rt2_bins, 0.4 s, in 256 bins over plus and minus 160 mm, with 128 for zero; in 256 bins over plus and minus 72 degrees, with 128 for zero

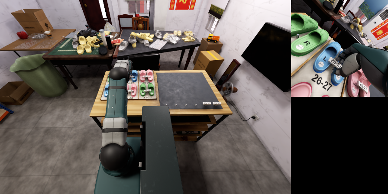R 99 -757 69, 0 -1 -100, 4 -100 1, 28, tips 16 25 125, 21 68 126, 4 68 125. Base. Head -90 50. Camera -60 96 746, 0 -64 -77, -100 0 0

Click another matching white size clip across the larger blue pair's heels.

0 128 134 125 128 128 128 180 127 129 128 128 128 128 128 128 128 128 128 128 128 128
